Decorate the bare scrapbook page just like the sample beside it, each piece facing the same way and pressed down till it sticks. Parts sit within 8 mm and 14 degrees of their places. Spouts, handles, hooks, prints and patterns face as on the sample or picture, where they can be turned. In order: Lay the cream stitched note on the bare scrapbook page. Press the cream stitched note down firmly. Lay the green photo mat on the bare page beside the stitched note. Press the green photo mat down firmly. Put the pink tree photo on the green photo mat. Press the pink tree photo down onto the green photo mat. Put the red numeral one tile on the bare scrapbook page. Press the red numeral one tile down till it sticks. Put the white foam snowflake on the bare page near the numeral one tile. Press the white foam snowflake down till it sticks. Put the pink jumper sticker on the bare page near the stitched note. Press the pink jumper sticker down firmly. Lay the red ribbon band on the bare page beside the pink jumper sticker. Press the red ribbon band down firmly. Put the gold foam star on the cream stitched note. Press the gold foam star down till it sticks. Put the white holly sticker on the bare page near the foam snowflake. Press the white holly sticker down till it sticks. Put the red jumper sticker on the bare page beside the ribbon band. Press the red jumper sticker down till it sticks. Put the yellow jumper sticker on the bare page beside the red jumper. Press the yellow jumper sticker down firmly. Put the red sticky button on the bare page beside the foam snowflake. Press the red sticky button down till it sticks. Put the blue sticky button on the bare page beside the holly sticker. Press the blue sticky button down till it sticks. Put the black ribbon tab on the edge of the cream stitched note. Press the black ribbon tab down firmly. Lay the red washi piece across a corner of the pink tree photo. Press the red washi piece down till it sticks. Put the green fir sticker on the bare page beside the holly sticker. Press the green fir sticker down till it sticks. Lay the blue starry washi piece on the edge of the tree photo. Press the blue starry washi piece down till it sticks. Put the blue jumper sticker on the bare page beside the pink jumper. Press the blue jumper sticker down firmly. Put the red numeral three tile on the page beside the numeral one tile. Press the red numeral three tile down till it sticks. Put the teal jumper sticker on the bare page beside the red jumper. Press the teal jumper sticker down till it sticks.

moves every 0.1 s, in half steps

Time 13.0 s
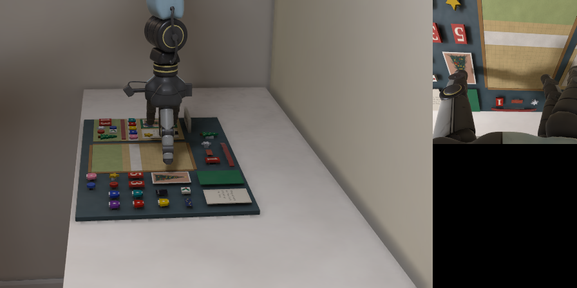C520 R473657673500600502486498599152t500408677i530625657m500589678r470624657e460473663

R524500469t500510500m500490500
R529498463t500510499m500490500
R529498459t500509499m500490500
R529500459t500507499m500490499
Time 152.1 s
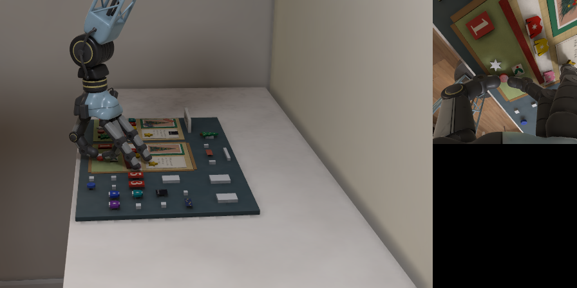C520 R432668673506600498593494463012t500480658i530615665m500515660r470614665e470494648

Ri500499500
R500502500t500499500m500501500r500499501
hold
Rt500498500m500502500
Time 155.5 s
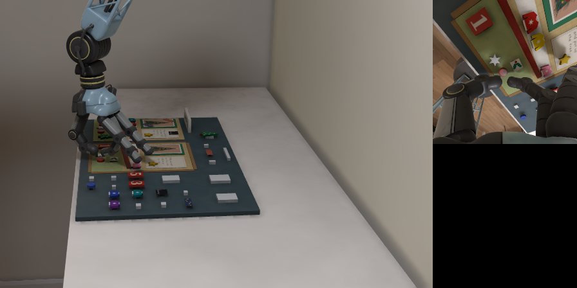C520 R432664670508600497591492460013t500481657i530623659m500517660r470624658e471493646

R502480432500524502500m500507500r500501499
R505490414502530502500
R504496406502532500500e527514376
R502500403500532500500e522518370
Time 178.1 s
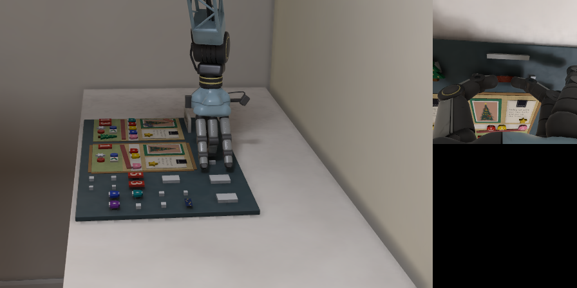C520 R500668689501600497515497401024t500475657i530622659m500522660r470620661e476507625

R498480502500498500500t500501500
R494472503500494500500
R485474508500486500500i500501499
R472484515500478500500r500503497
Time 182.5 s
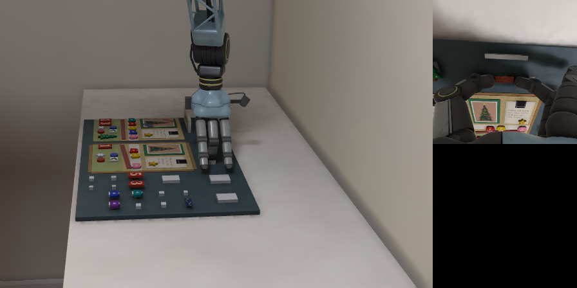C520 R500669688501600498515498401038t500468658i530623658m500529660r470625657e476507624

Rt500507500m500495500
Rm500495500
Rm500495500
Rt500502500m500495500
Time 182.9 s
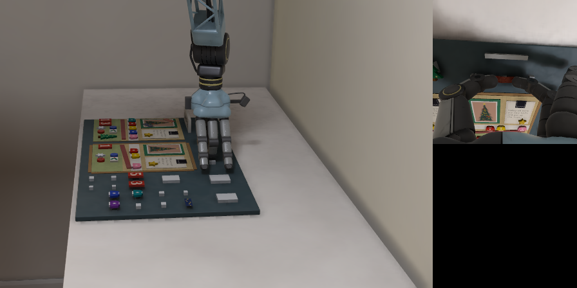C520 R500669688501600498515498401025t500475658i530623658m500523660r470625657e476507624

Rt500502500
Rt500499500m500499500
Rt500501499i500499501m500496499r500496504
Ri500496503r500493506
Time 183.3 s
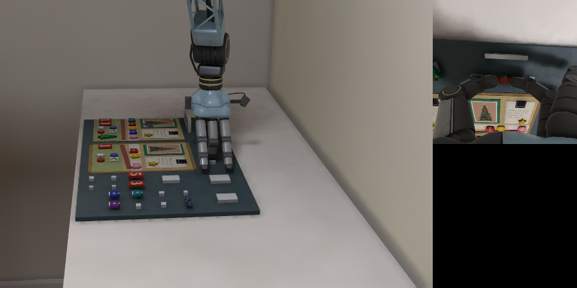C520 R500669688501600498515498401021t500475658i530623659m500519660r470623658e476507624

Rt500502499i500495504r500493506
Rt500502499i500495504m500497499r500494505
Ri500494505m500498500r500495504
Rt500501500i500495504m500499500r500497502
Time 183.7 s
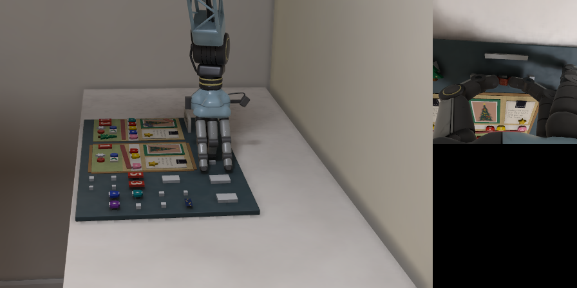C520 R500669688501600498515498401017t500477657i530616664m500517659r470616665e476507624

R498498500498500500500i500499500r500501499
R498494500t500501500i500504497r500502498
R500486502498500500500i500504497
R498474502498498500500t500501500i500503498r500502498
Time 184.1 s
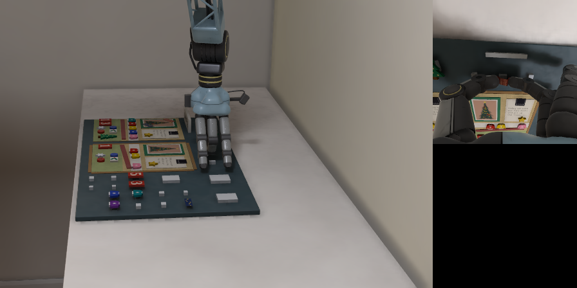C520 R500667688501600497515497401016t500477657i530618663m500517659r470617663e476506625

R491472505500492500500i500503498r500503498
R481478510500482500500i500503497r500503497
R470486516500472500500i500503497r500503498
R463492524500466500500
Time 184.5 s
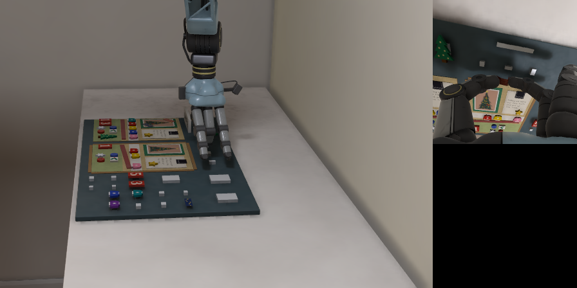C520 R495662691502600497531497405016t500477658i530618663m500517659r470621660e476501626

R459498525500464502500
R459500525500462502500r500501499
R457500525500462500500
R457500525500462500500
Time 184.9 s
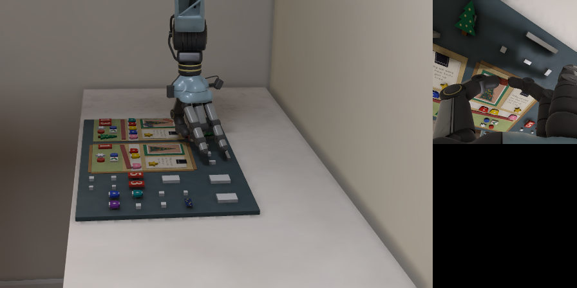C520 R486662697502600497556497417016t500477658i530618663m500517659r470622659e475500631

R459502523500464500500i500505495
R463504522500466500500
R470508518500472500500
R478514513500482500500
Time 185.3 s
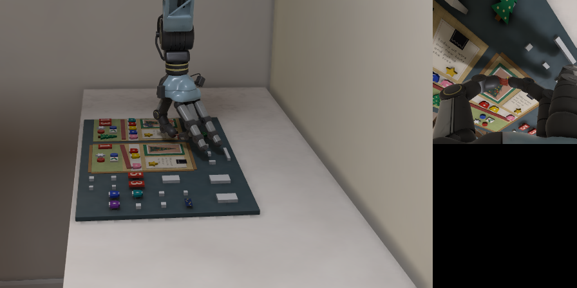C520 R479663701503600498573496432016t500477658i530618663m500517659r470622659e474500636

R489516507500490500500
R496508501
hold
hold
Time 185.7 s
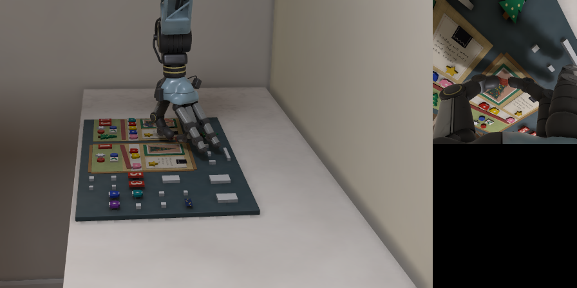C520 R478665702503600498576496435016t500477658i530618663m500517659r470623659e474502637

hold
R500506500
R500512500
R500514500
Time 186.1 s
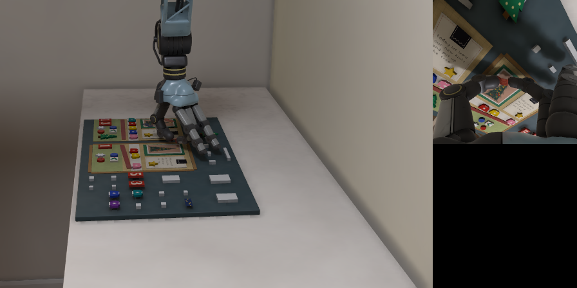C520 R478667702503600498576496435016t500477658i530618663m500517659r470623659e474503637

R500512500i500505496m500501500
Rt500498500i500508493m500503501
R500502498t500494501i500505496m500509501r500501499
Rt500491501i500504496m500511501r500502498
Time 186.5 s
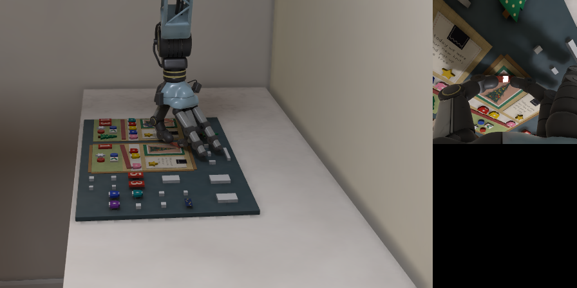C520 R478668702503600498576496435021t500476658i530623659m500520660r470623659e474504637

Rm500510500
hold
Rt500498500
hold
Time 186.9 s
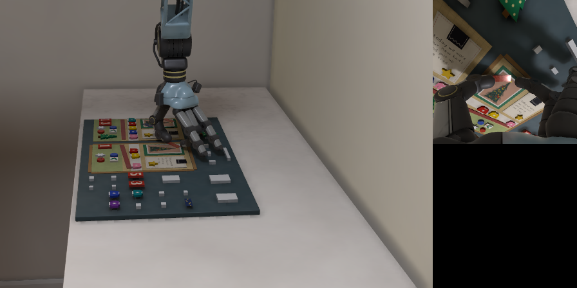C520 R478668702503600498576496435037t500469658i530625657m500530660r470624657e474504637

hold
hold
hold
hold
R502498496502500500500
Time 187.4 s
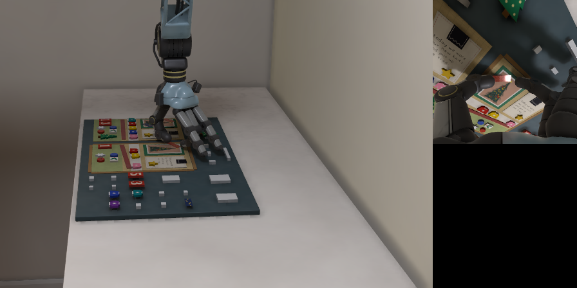C520 R478668702503600498576496435038t500468658i530625657m500530660r470624657e474504637

R507496495502500502500t500503500m500498500
R504496497t500507500m500495500
R496500501t500510500m500491500
R493500507t500509500m500490500
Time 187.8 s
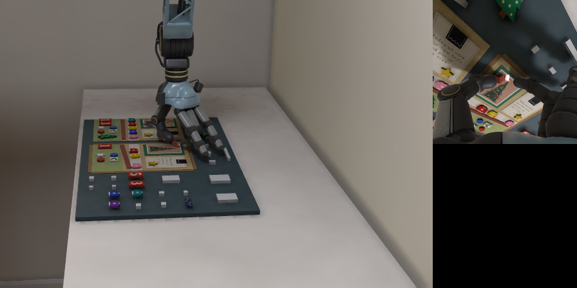C520 R479668701502600499576498435031t500472658i530625657m500527660r470624657e474504636

R493500507t500499499i500498502m500499499r500498502
R493500505t500499499i500495504m500500499r500495504
R494500503t500499499i500494505m500500499r500494505
Ri500494505r500494505
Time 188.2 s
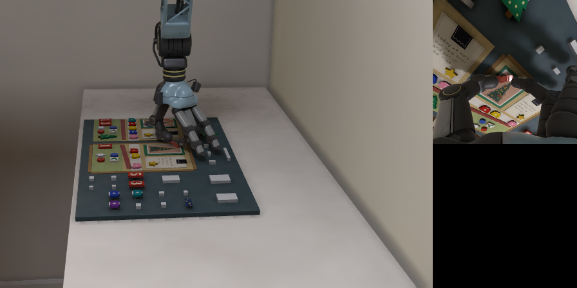C520 R477668703502600498576498435023t500476658i530621660m500522659r470620660e474504637

Ri500496504
R500502500t500501500i500497503m500499500r500497502
R500506500
R498508500i500502499r500499501
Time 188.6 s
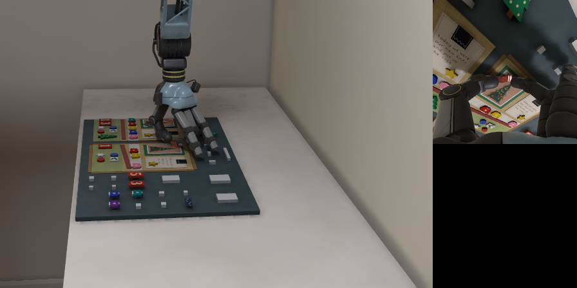C520 R477668703502600498576498435021t500476658i530617664m500521659r470616664e474505637

R500508500t500502500i500508493m500498501r500509493
Rt500501500m500500501
Ri500503497m500499500r500503498
Rt500501500i500500499m500499500r500498502
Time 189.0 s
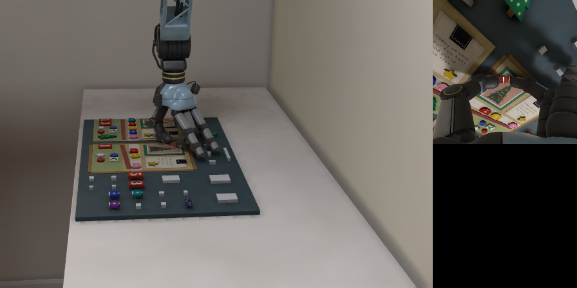C520 R477669703502600498576498435019t500477657i530621660m500520659r470623658e474506638

Ri500499501
Ri500503497
R498500502t500499500i500505496m500501500r500500499
R496500503t500498500i500505496m500503500r500503497
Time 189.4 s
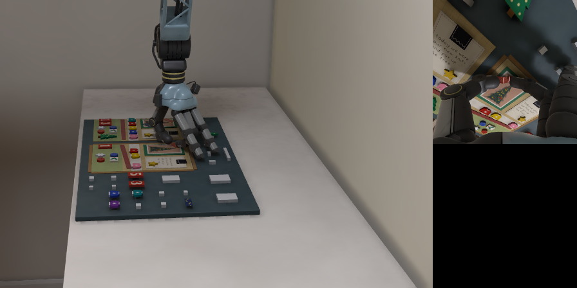C520 R477669703502600498576498435018t500478657i530619662m500519659r470620661e473506638

R496500503t500496501m500504501r500505496
R496500503i500504496m500504501r500503497
Rt500496501r500505496
Rm500503501
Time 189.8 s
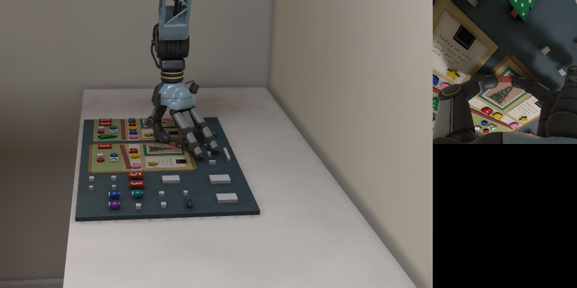C520 R476669704502600498576498435024t500476658i530623658m500523660r470622659e473505638

hold
Rt500499500
R500500500t500501500
Rt500501500
Rm500502501
R500496500
R500490500t500502500m500500501
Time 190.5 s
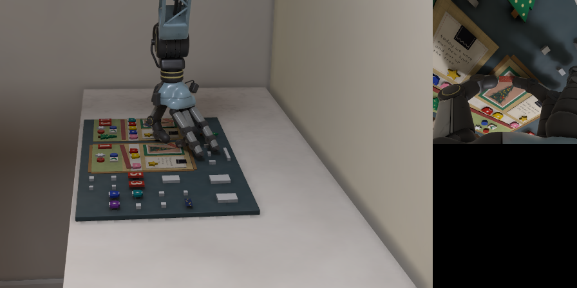C520 R476669704502600498576498435027t500474658i530624657m500525660r470624657e473505639

R502490498498500498500t500505500m500495500
R504492497497500496500
R505494495495500495500t500504500m500494500
R505494495495500495500t500503500m500495500
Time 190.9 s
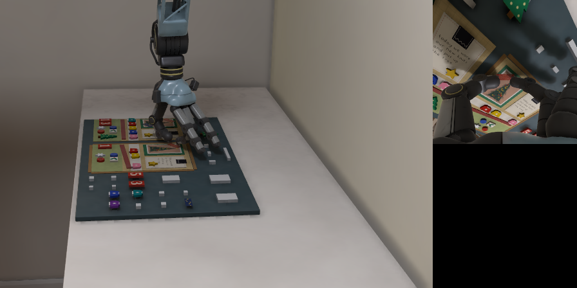C520 R477667703505600496576493435017t500479658i530624657m500519660r470624657e473503640

R502498498t500503500m500495500
R500502500500500498500t500503500m500495500
Rt500504500m500495500
R500502500t500504500m500495500
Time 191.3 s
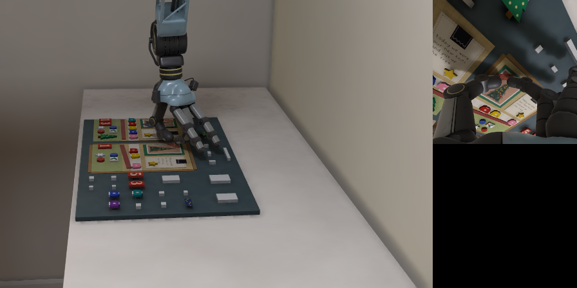C520 R477667703506600495576492435007t500482658i530624657m500513660r470624657e472502642

R500502500t500504500m500495500
Rt500504500m500495500
R500502500t500505500m500496500
R500502500t500505499
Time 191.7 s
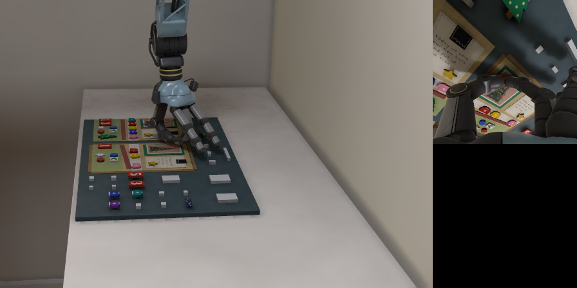C520 R477668703506600495576492435000t500486659i530624657m500508661r470624657e472503642

R500502500t500505499
R500504500t500500499i500499501m500498499r500499501
R500510500t500500499i500498502m500497499r500498502
R498514500i500497503
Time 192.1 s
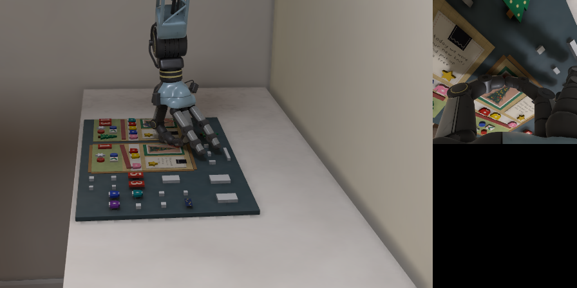C520 R477669703506600495576492435000t500488658i530624658m500508661r470624658e472504642

R498520500
R498526500i500498502
hold
R500524498
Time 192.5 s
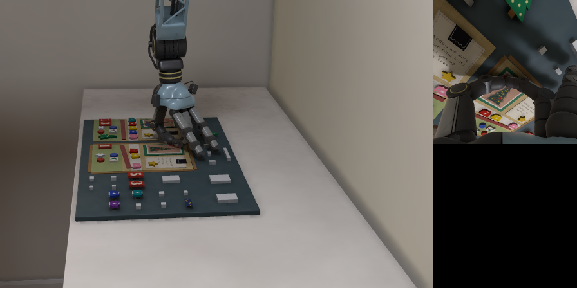C520 R477670703506600496576493435000t500489655i530622660m500508659r470622659e472505642

Ri500501499
Ri500501499
R500520498m500498501
R500508498t500499503i500501499m500500502
R500490498t500497503i500502498m500503502r500501499
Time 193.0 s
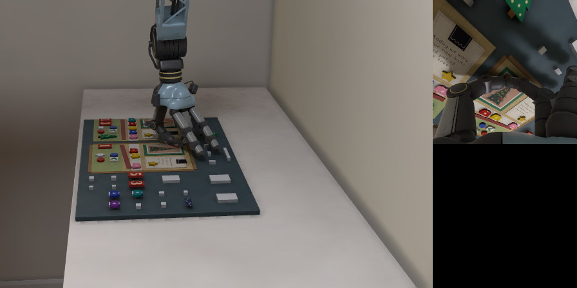C520 R477670703506600496576493435000t500489656i530622659m500508659r470622659e472504642

R502468498498502500500t500493502i500502498m500508501r500502498
R506450503500504500500t500490502i500502498m500511500
R513446512500512500500t500488501m500512500r500503497
R520456519500520502500t500490501m500511500
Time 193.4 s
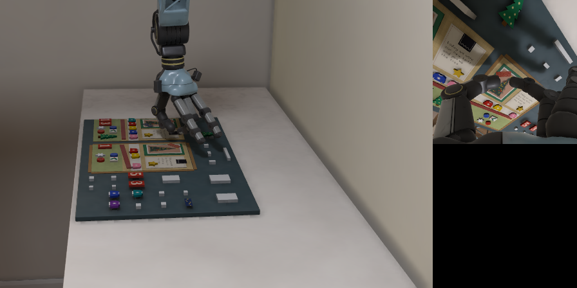C520 R479659704506600495571492430019t500478658i530624657m500520660r470622659e473497641

R531472526500526502500t500493500
R536486533502532502500r500504496
R536494533502534502500m500501500
R536498533502534500500t500499500
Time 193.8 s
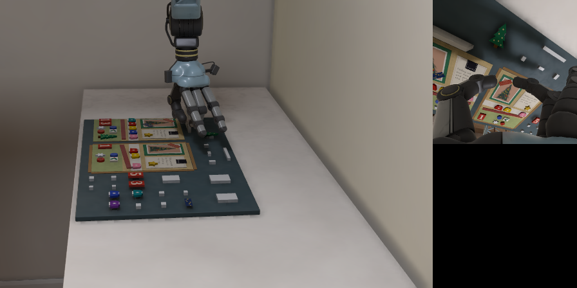C520 R486656711503600495553494415029t500473658i530624657m500525660r470622659e473499640

R536500535502534500500
R536502535502534500500
R538502533502534500500
R538504531504532500500e494522517
